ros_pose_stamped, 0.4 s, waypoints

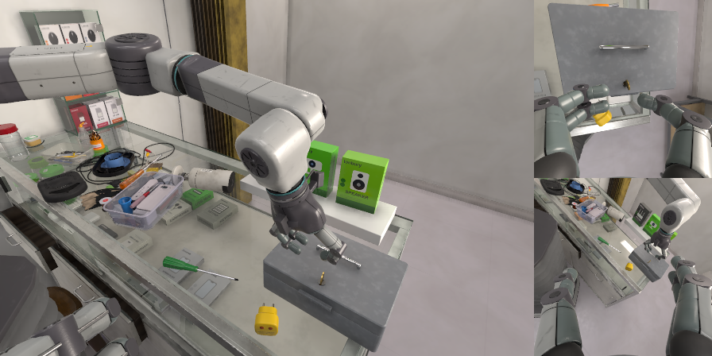R 369 -221 365, 24 83 -51, 91 -1 41, 126, tips 0 -75 146, 12 74 147, -12 74 147. L 649 40 154, 34 5 -94, 61 -77 17, 35, tips 0 27 131, 12 -25 130, -12 -25 130. Camera 504 -313 539, 15 84 -52, 98 -17 0
right_pose: {position: {x: 0.3693, y: -0.2208, z: 0.3651}, orientation: {x: -0.543, y: -0.678, z: -0.457, w: 0.189}}
right_gripper: {position: 0.1261}
right_thumb: {thumb_x: 0.0000, thumb_y: -0.0749, thumb_z: 0.1456}
right_index: {index_x: 0.0115, index_y: 0.0736, index_z: 0.1467}
right_middle: {middle_x: -0.0115, middle_y: 0.0736, middle_z: 0.1467}
left_pose: {position: {x: 0.6493, y: 0.0397, z: 0.1542}, orientation: {x: 0.926, y: 0.335, z: 0.172, w: 0.032}}
left_gripper: {position: 0.0349}
left_thumb: {thumb_x: 0.0000, thumb_y: 0.0270, thumb_z: 0.1306}
left_index: {index_x: 0.0115, index_y: -0.0251, index_z: 0.1303}
left_middle: {middle_x: -0.0115, middle_y: -0.0250, middle_z: 0.1302}

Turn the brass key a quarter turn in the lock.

right_pose: {position: {x: 0.3691, y: -0.2203, z: 0.3652}, orientation: {x: -0.543, y: -0.679, z: -0.457, w: 0.188}}
left_pose: {position: {x: 0.6230, y: 0.0484, z: 0.1935}, orientation: {x: 0.938, y: 0.220, z: 0.227, w: 0.143}}
left_gripper: {position: 0.0353}
left_thumb: {thumb_x: 0.0000, thumb_y: 0.0266, thumb_z: 0.1296}
left_index: {index_x: 0.0115, index_y: -0.0257, index_z: 0.1303}
left_middle: {middle_x: -0.0115, middle_y: -0.0257, middle_z: 0.1301}
